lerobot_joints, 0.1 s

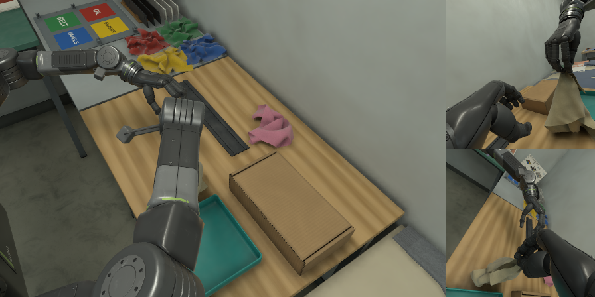R joints 128 27 -112 93 -48 46 158, 478 5 237, 4 4 -100, 27 96 5, 0, tips 15 52 120, 21 56 125, 3 57 125, -13 52 122, -28 54 110. L joints 84 61 -78 96 137 -33 -30, 543 162 189, 8 -65 -75, -68 51 -52, 40, tips 15 -19 124, 21 -74 125, 4 -74 125, -13 -75 122, -27 -77 110. Torso joints 258. Base. Camera 286 -503 841, 35 55 -76, 84 -54 0
{"right_j1.pos": 128.0, "right_j2.pos": 27.4, "right_j3.pos": -111.5, "right_j4.pos": 93.3, "right_j5.pos": -48.5, "right_j6.pos": 46.3, "right_j7.pos": 158.3, "right_grip.pos": 0, "right_thumb_x.pos": 14.7, "right_thumb_y.pos": 51.6, "right_thumb_z.pos": 119.6, "right_index_x.pos": 21.4, "right_index_y.pos": 55.9, "right_index_z.pos": 125.0, "right_middle_x.pos": 2.8, "right_middle_y.pos": 56.8, "right_middle_z.pos": 124.8, "right_ring_x.pos": -12.6, "right_ring_y.pos": 51.7, "right_ring_z.pos": 121.8, "right_little_x.pos": -28.0, "right_little_y.pos": 53.6, "right_little_z.pos": 109.6, "left_j1.pos": 83.7, "left_j2.pos": 61.3, "left_j3.pos": -77.7, "left_j4.pos": 95.7, "left_j5.pos": 136.7, "left_j6.pos": -33.1, "left_j7.pos": -29.7, "left_grip.pos": 41, "left_thumb_x.pos": 15.3, "left_thumb_y.pos": -19.2, "left_thumb_z.pos": 124.0, "left_index_x.pos": 21.2, "left_index_y.pos": -74.0, "left_index_z.pos": 125.3, "left_middle_x.pos": 3.8, "left_middle_y.pos": -74.0, "left_middle_z.pos": 125.0, "left_ring_x.pos": -12.7, "left_ring_y.pos": -74.8, "left_ring_z.pos": 121.7, "left_little_x.pos": -27.4, "left_little_y.pos": -76.6, "left_little_z.pos": 109.6, "t1.pos": 257.8, "forward.pos": 0.0, "left.pos": 0.0, "turn_left.pos": 0.0}

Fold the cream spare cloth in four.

{"right_j1.pos": 128.5, "right_j2.pos": 29.6, "right_j3.pos": -111.4, "right_j4.pos": 93.3, "right_j5.pos": -48.2, "right_j6.pos": 46.4, "right_j7.pos": 158.3, "right_grip.pos": 0, "right_thumb_x.pos": 18.5, "right_thumb_y.pos": 68.8, "right_thumb_z.pos": 110.0, "right_index_x.pos": 20.0, "right_index_y.pos": 40.3, "right_index_z.pos": 117.6, "right_middle_x.pos": 4.1, "right_middle_y.pos": 48.8, "right_middle_z.pos": 120.8, "right_ring_x.pos": -12.6, "right_ring_y.pos": 51.6, "right_ring_z.pos": 121.8, "right_little_x.pos": -28.0, "right_little_y.pos": 53.6, "right_little_z.pos": 109.6, "left_j1.pos": 86.2, "left_j2.pos": 62.9, "left_j3.pos": -81.5, "left_j4.pos": 99.2, "left_j5.pos": 133.5, "left_j6.pos": -27.6, "left_j7.pos": -19.6, "left_grip.pos": 43, "left_thumb_x.pos": 15.4, "left_thumb_y.pos": -18.9, "left_thumb_z.pos": 124.1, "left_index_x.pos": 21.2, "left_index_y.pos": -74.0, "left_index_z.pos": 125.2, "left_middle_x.pos": 3.8, "left_middle_y.pos": -75.0, "left_middle_z.pos": 125.0, "left_ring_x.pos": -12.6, "left_ring_y.pos": -75.2, "left_ring_z.pos": 121.7, "left_little_x.pos": -27.5, "left_little_y.pos": -76.3, "left_little_z.pos": 109.5, "t1.pos": 257.8, "forward.pos": 0.0, "left.pos": 0.0, "turn_left.pos": 0.0}
